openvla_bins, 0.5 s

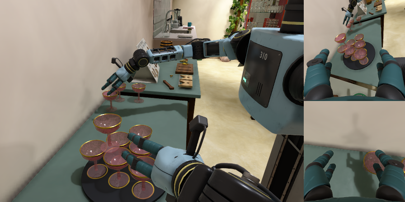R -217 -75 1027, -75 59 29, 2 -42 91, 96, tips 19 -56 131, 19 56 131, -19 56 132, -19 -56 131. L 17 109 406, -27 -1 96, 91 31 26, 112, tips 19 66 131, 19 -66 131, -19 -66 131, -19 66 131. Base. Camera 544, 2 -91 -42

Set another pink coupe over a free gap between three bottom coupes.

120 125 175 127 145 137 220 128 128 128 128 128 128 128 128 128 128 128 128 128 128 128 128 128 128 255 128 128 128 128 128 128 128 128 128 128 128 128 128 128 128
